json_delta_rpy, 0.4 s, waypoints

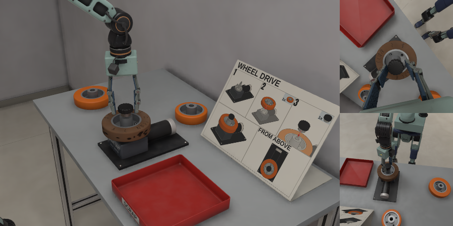R 558 -18 171, 1 0 -100, -95 31 -1, 59. Base. Camera 236 -1091 779, 36 79 -49, 91 -41 0

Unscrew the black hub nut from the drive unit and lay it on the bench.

{"arm": {"position": {"x": -0.1, "y": 0.3, "z": 0.0}, "rotation": {"roll": 0.5, "pitch": 0.5, "yaw": -49.3}}}
